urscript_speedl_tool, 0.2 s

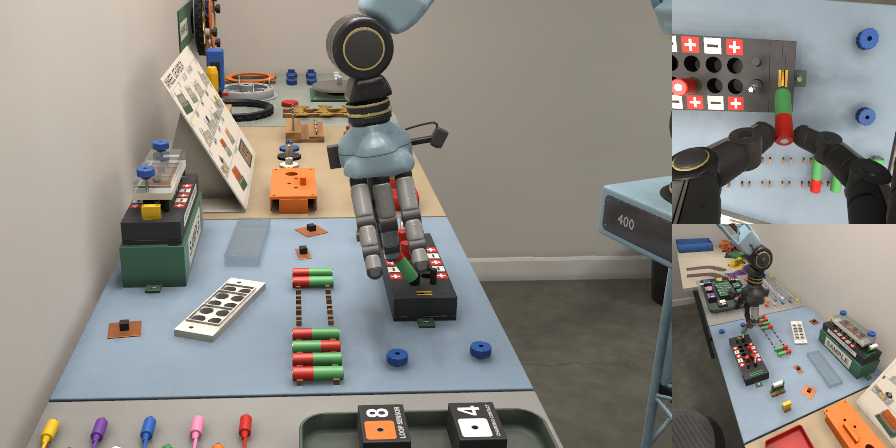R 77 440 1105, 17 98 -5, 4 -5 -100, 15, tips 0 -20 176, 30 115 165, 0 18 178, -30 120 161. Camera 558, 0 35 94, 100 0 0

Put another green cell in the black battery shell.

speedl(in_tool([0.014, 0.001, -0.028, -0.01, 0.24, -0.02]), a=5)
rq_move(255)
set_thumb([0.000, 0.000, 0.000])
set_index([0.000, 0.000, 0.000])
set_middle([0.000, 0.000, 0.000])
set_ring([0.000, 0.000, 0.000])
